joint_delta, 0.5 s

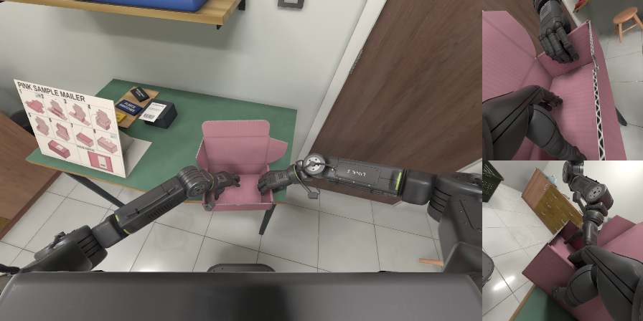R joints 54 49 -93 96 -64 34 104, 402 -98 812, -1 20 -98, -3 98 20, 17, tips 13 28 103, 19 58 106, 4 58 105, -11 58 102, -23 57 92. L joints 19 34 -54 105 36 -52 -2, 416 52 792, 1 -1 -100, -59 81 -2, 81, tips 12 10 103, 18 -88 105, 3 -91 104, -11 -90 102, -24 -88 86. Torso joints 780. Base. Head 0 56. Camera 122 0 1438, 56 0 -83, 0 -100 0

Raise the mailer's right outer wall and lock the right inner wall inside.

R579482418532371486666485t504527486i498479492m500488495r500496499l500497500 L497499496483503509493500t500499501i500500500m500502502r500501500l500500500 T499 B500500500
